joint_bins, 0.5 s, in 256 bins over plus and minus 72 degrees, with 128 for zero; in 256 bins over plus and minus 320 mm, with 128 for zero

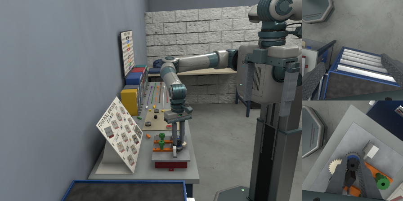R joints 90 5 -100 85 -89 80 -14, 597 76 125, 0 0 -100, 100 6 0, 25. L joints -16 128 22 96 126 -88 18, 510 492 449, 0 0 -100, 0 100 0, 128. Torso joints 813. Base. Camera 994 969 684, -27 -91 -33, -95 30 -5

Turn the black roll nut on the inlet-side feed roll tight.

129 128 126 128 129 127 233 0 128 128 128 128 128 128 128 255 128 128 128 128
